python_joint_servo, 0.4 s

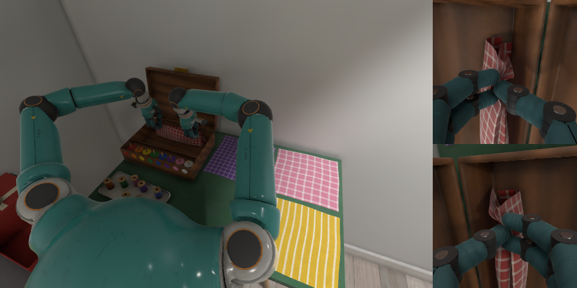R joints 138 30 -95 75 -88 76 84, 608 59 873, 35 -4 -94, -93 14 -35, 0, tips 0 -4 143, 12 6 146, -12 3 144. L joints 127 75 -91 94 -88 69 40, 638 243 876, 34 -5 -94, 93 -14 34, 0, tips 0 -2 143, 12 -13 145, -12 -13 145. Torso joints 333. Base. Camera -78 -223 1479, 71 19 -68, 24 -97 -3
right.servo_j([2.413, 0.516, -1.661, 1.312, -1.533, 1.327, 1.462])
right.gripper.move(0.000)
right.move_thumb(0.000, -0.004, 0.143)
right.move_index(0.012, 0.006, 0.146)
right.move_middle(-0.012, 0.003, 0.144)
left.servo_j([2.217, 1.312, -1.590, 1.648, -1.539, 1.197, 0.694])
left.gripper.move(0.000)
left.move_thumb(0.000, -0.002, 0.143)
left.move_index(0.012, -0.013, 0.145)
left.move_middle(-0.012, -0.013, 0.145)
torso.move(0.333)
base.move(0.000, 0.000, 0.000)

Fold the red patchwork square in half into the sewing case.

right.servo_j([2.412, 0.522, -1.681, 1.395, -1.575, 1.309, 1.547])
right.move_thumb(0.000, 0.016, 0.130)
right.move_index(0.012, -0.013, 0.136)
right.move_middle(-0.012, -0.012, 0.136)
left.servo_j([2.195, 1.359, -1.596, 1.744, -1.591, 1.154, 0.754])
left.move_thumb(0.000, -0.023, 0.129)
left.move_index(0.012, 0.004, 0.137)
left.move_middle(-0.012, 0.006, 0.137)
